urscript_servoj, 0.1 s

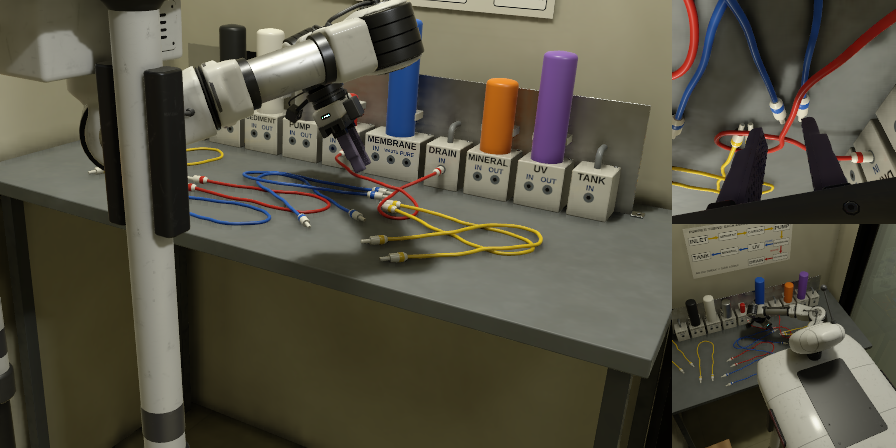R joints 46 108 -100 105 83 -97 132, 762 -57 65, 13 -49 -86, 96 26 0, 30. Torso joints 586. Base. Camera -470 -717 479, 81 46 -36, 51 -86 4
servoj([0.7943, 1.8850, -1.7382, 1.8252, 1.4463, -1.6901, 2.2976])
rq_move(185)
set_torso([0.586])
set_base([0.000, 0.000, 0.0000])

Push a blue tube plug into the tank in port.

servoj([0.7919, 1.8693, -1.7380, 1.8394, 1.4471, -1.6863, 2.3272])
rq_move(213)
set_base([0.000, 0.000, -0.0001])
